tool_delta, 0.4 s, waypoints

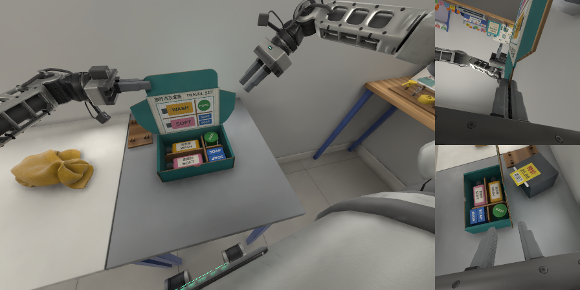R 87 253 452, -65 74 -15, -23 -1 97, 33. L -192 223 396, 97 7 23, -23 7 97, 2. Base. Head -23 50. Camera 1272, 0 77 64, 100 0 0

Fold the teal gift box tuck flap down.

L502489501499500516498 B500500500
